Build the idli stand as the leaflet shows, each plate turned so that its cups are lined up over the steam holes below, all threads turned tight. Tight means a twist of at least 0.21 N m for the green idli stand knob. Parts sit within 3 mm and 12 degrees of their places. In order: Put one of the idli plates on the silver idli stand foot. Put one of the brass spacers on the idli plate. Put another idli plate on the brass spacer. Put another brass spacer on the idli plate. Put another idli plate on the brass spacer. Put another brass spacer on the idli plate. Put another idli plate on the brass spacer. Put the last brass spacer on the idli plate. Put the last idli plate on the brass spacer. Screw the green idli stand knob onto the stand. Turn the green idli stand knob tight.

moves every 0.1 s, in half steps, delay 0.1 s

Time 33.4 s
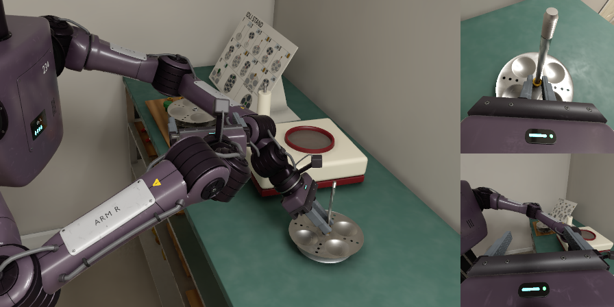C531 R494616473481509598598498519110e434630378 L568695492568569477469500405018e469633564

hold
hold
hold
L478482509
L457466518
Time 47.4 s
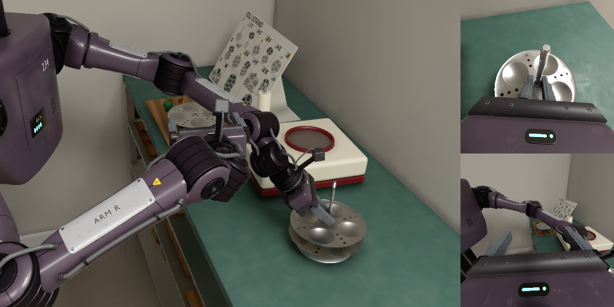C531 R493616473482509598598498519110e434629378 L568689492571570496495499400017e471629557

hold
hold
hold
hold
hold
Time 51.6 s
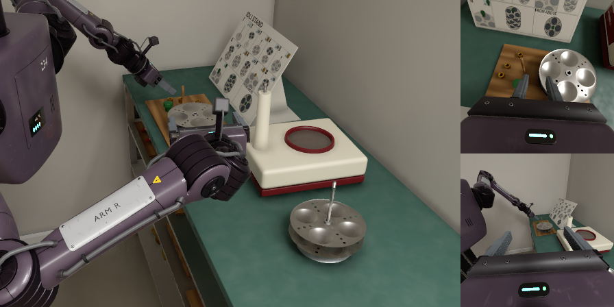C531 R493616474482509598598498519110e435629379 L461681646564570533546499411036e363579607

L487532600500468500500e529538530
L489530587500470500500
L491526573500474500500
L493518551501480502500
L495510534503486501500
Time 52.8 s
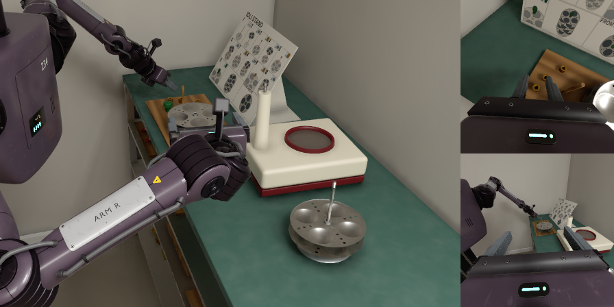C531 R493616474482509598598498519110e435629378 L458692674550570551571500430036e374589615

L499498494
hold
L498498496
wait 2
L497518499
L496536500
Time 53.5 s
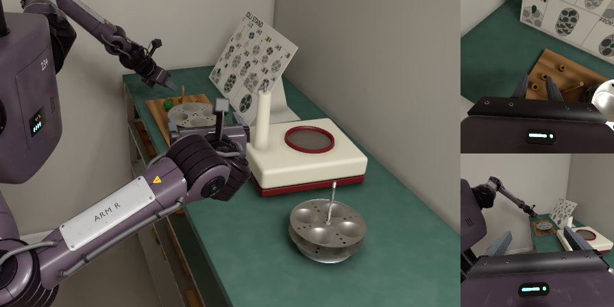C531 R493616474481509598598498519110e435629378 L458692673550570551571500430036e374589615

L498538501
L498532501e516520510
L496526497
L496518497
hold
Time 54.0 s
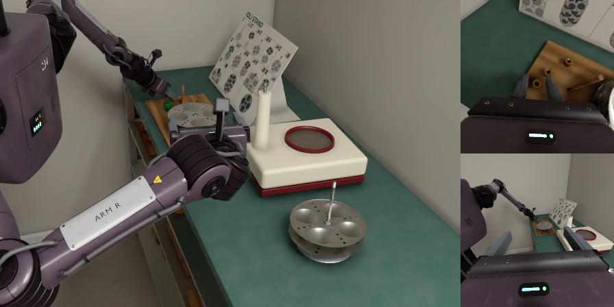C531 R494616474481509598598498519110e435629378 L458701674550570551571500430036e378593618

L499500498
hold
L497498499
hold
hold
L497498499500500500464
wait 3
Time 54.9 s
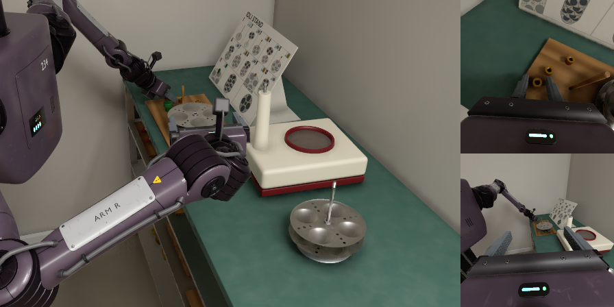C531 R493616474481509598598498519110e435629378 L458703674550570551571500430036e379594619

hold
hold
L499488498
L499474498
L497462499
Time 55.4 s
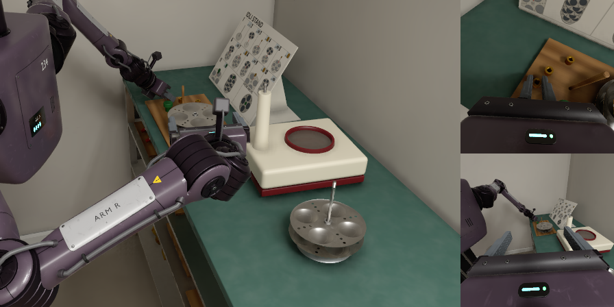C531 R494616474481509598598498519110e435629378 L458701674550570551571500430018e378593618

L496460497
L499464498
L499472498
L499482498
hold
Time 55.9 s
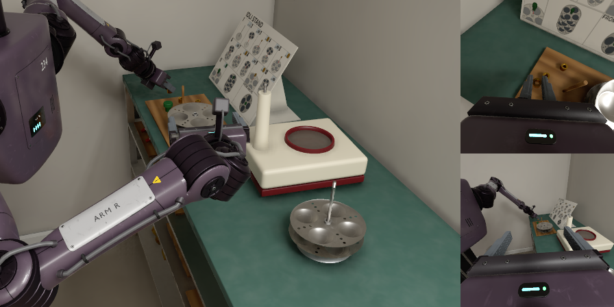C531 R493616474481509598598498519110e435629378 L458693673550570551571500430018e374589616

hold
hold
L503488471502506499500
L511478443502512499500e478492489
L515472417500518500500
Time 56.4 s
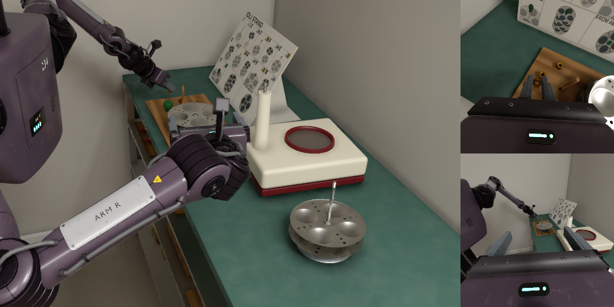C531 R494616474481509598598498519110e435629378 L459691669552569550569500428018e373588615

L521468401500524500500
L525468397500526500500
L527468396499528498500e485480485
L529470397499530498500e485488488
L534470396500530500500e492492493
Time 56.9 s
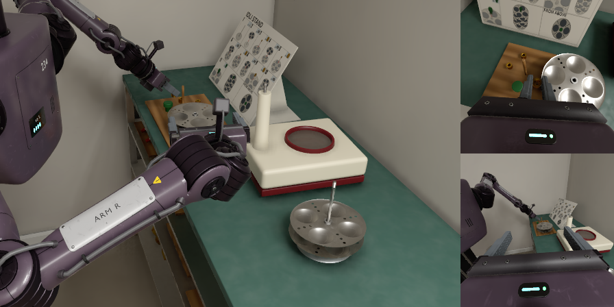C531 R494616474481509598598498519110e435629379 L465683642562569536550500414018e367582610

L537470397500532500500e501492497
L539472398500534500500e505494502
L541472397500534500500e512500505
L544474398500534500500e517506511
L546474402499536498500e524512515
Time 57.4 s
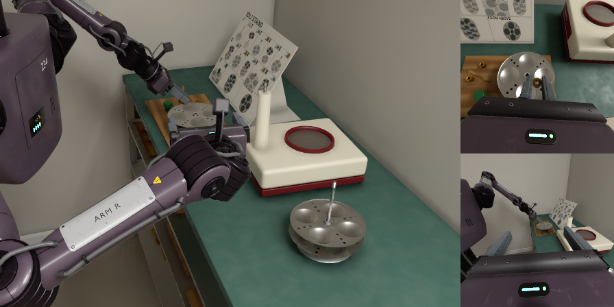C531 R494616474481509598598498519110e435629379 L477675614570570516521501402018e367580609

L547476405497536499500e531516520
L547478408498536501500e540520524
L548478410500536500500e543524527
L548478410500536500500e551530528
L546478411500536500500e557534527
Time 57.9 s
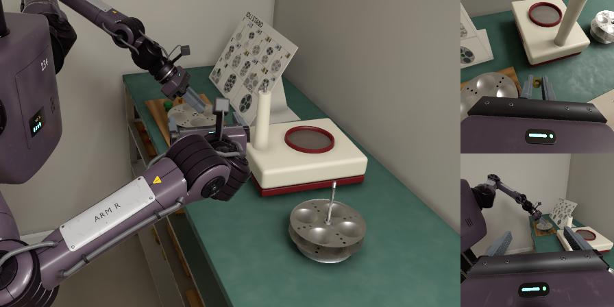C531 R493616474481509598598498519110e435629379 L490669588571570490486500401018e375585615

L546478411499536498500e560538525
L546478411499536498500
L546478411500536500500
L548476410500534500500
L549478409500530500500
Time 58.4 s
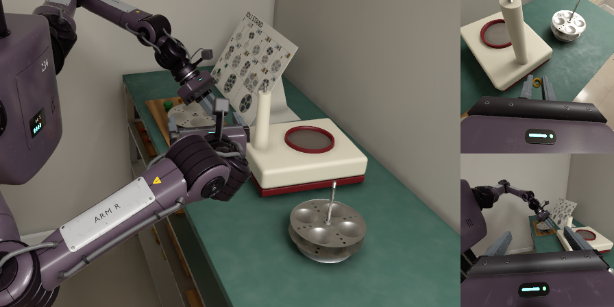C531 R493616474482509598598498519110e435630378 L504664563563570466453500412018e393596621

L553480407500526500500
L556480409502522499500
L558482413502516499500
L562482416499510498500e608548461
L563484417e604536452
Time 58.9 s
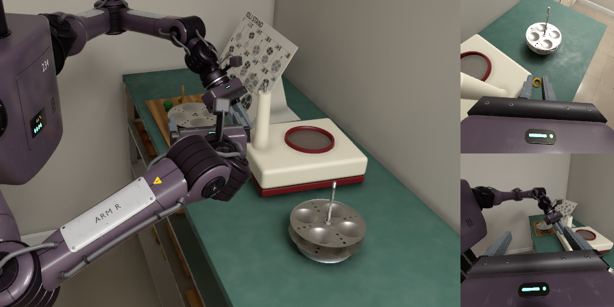C531 R494616474482509598598498519110e435630378 L520659538555570453435500424018e422613619

L566486420500496500500
L569488421500492500500
L571488424502486499500
L574490430502480499500
L577490431499476498500
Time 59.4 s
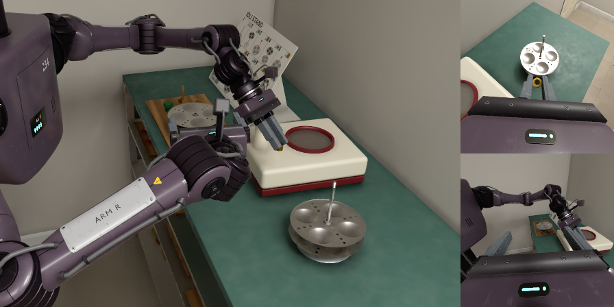C531 R494616474482509598598498519110e434629378 L541656516558570457441500420018e449621602

L577492432499472498500
L576492433499472498500
L573492437501474497500
L564496446501476497500
L550500458500480500500
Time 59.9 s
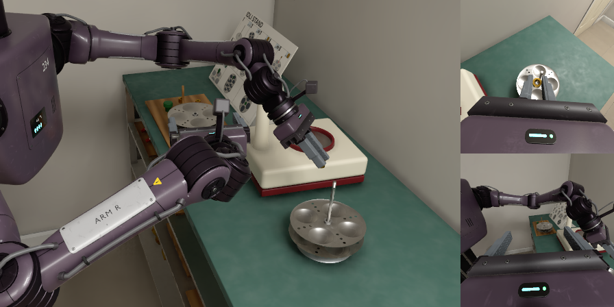C531 R494616473481509598598498519110e434629378 L564655496567570474463500407018e470620572

L531510477499488498500
L512518494499494498500
L502514504
L500506504
hold
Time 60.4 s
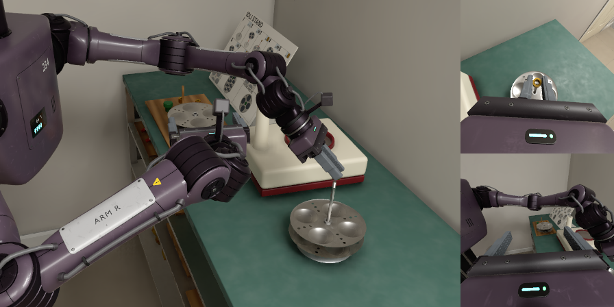C531 R493616474481509598598498519110e434629378 L568658492568569478469500405018e472620565

hold
hold
L496498502
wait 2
L497498504
L497498506
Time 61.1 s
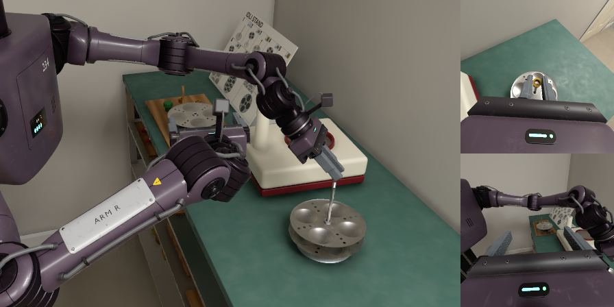C531 R494616473481509598598498519110e434629378 L568658492568569477469500405018e472620565

hold
hold
hold
L496506500
L496514500
L496522502
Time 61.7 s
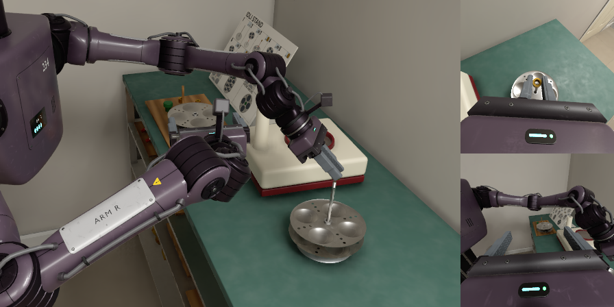C531 R494616473481509598598498519110e434629378 L568659492568569477469500405018e471620566

L496528502
L496550502
L498566501
L499574503
L497572504
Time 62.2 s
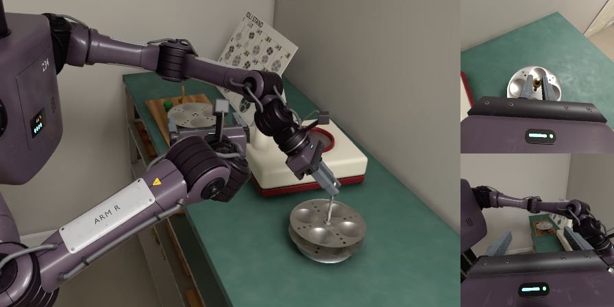C531 R494616473482509598598498519110e434629378 L568670492568569478469500405018e470625566

L497560504
L497546504
L497534504
L496522502
hold
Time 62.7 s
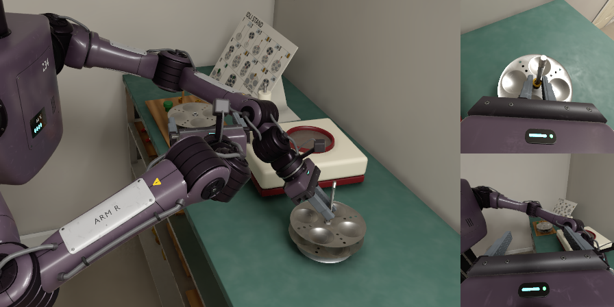C531 R494616473482509598598498519110e434629378 L568686492568569477469500405018e469631565

hold
L499500503
hold
hold
L497500504500500500518
hold
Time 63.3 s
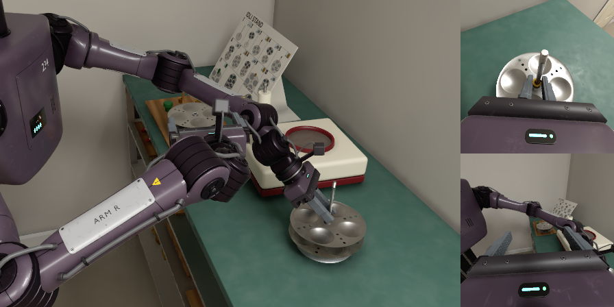C531 R493616473482509598598498519110e434629378 L568688492568569477469500405018e468631565

hold
hold
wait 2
L497496499
hold
hold
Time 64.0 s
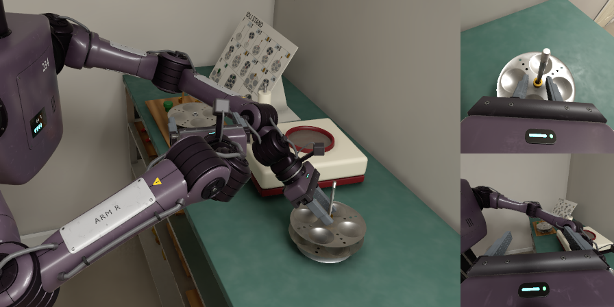C531 R494616473481509598598498519110e434629378 L568688492568569477469500405036e468631565

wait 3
L498496501
hold
L497498499
hold
hold
